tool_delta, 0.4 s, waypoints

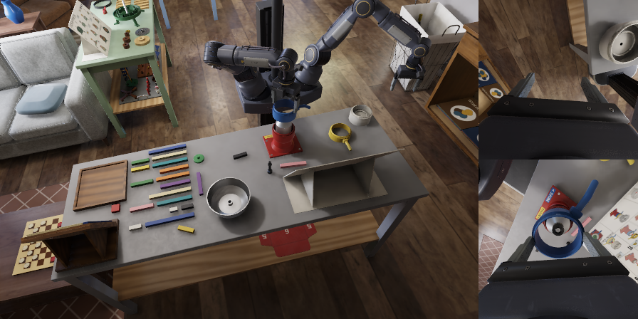R 129 878 982, 0 100 0, 78 0 -63, 99. L 743 998 1186, 0 100 0, -99 0 15, 95. Base. Camera 1151, -6 78 62, 100 8 0

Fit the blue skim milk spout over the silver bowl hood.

R499499558500500500490 L500500500 B500500500
